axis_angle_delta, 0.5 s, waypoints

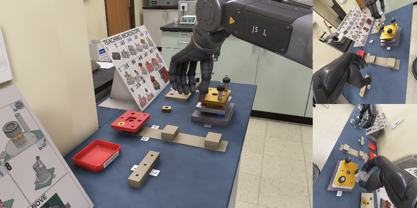R 451 -34 198, 0 -1 -100, 32 95 -1, 27, tips 16 25 124, 23 66 125, 6 67 125, -10 42 56, -22 42 51. L 419 299 202, 0 0 -100, -71 71 0, 36, tips 15 -21 124, 21 -72 125, 4 -72 125, -12 -73 122, -27 -75 109. Base. Camera 265 906 439, 36 -84 -40, -92 -38 -2

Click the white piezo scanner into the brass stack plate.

right position: -2.4 3.3 -3.9; rotation: 0.06 -0.07 1.00 3.7; gripper: 1.3; thumb: 0.1 1.5 -0.4; index: 0.0 -0.5 -0.1; middle: 0.0 -0.9 -0.3; ring: 0.0 0.0 0.0; little: 0.0 0.0 0.0
left position: 0.0 0.0 0.0; gripper: 3.6; thumb: 0.0 0.0 0.0; index: 0.0 0.0 0.0; middle: 0.0 0.1 0.0; ring: 0.0 0.0 0.0; little: 0.0 0.0 0.0
base: 0.0 0.0 0.0
